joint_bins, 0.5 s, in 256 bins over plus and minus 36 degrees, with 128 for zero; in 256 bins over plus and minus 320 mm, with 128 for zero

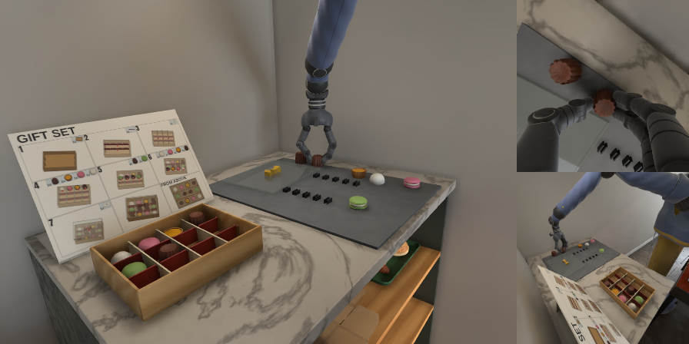R joints 33 114 -120 62 -7 48 -82, -121 -1178 906, 1 -1 -100, -90 43 -1, 28, tips 0 -25 176, 15 26 178, -15 26 178. Torso joints 727. Base. Camera 308 -107 1225, -18 -94 -30, -98 21 -6

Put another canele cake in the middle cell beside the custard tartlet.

115 137 140 133 127 134 128 23 128 128 128 128 127 128 128 127 128 128 128 128 128
